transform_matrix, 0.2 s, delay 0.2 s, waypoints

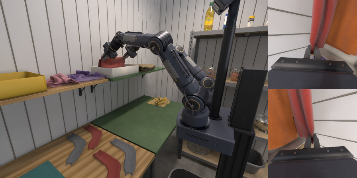R 718 -12 551, 81 0 -59, 59 0 81, 7. L 718 233 550, 81 0 -59, -59 0 -81, 10. Base. Camera -37 904 585, 56 -79 -27, -82 -58 1
right matrix: -0.002 0.592 0.806 0.718 1.000 -0.001 0.003 -0.012 0.003 0.806 -0.592 0.551; gripper: 0.007
left matrix: 0.004 -0.591 0.806 0.718 -1.000 -0.001 0.005 0.233 -0.002 -0.806 -0.591 0.550; gripper: 0.010
base: 0.000 0.000 0.000

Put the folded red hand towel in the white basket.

right matrix: -0.002 0.682 0.732 0.688 1.000 0.002 0.001 -0.012 0.000 0.732 -0.682 0.538; gripper: 0.004
left matrix: 0.005 -0.679 0.734 0.687 -1.000 -0.003 0.003 0.233 0.000 -0.734 -0.679 0.537; gripper: 0.006
